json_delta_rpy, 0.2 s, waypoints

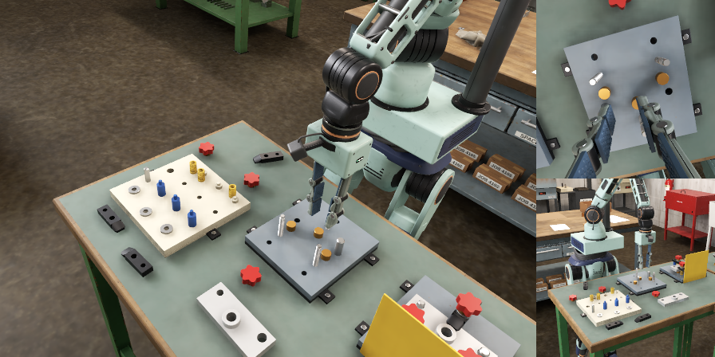R 409 109 982, 0 0 -100, -1 -100 0, 32. Base. Camera 907 434 1543, -55 -53 -65, -73 68 7

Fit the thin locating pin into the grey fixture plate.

{"arm": {"position": {"x": 20.7, "y": -48.4, "z": 1.0}, "rotation": {"roll": -0.2, "pitch": 0.1, "yaw": 0.0}}, "base": {"forward": -0.1, "left": 0.0, "turn_left": 0.0}}
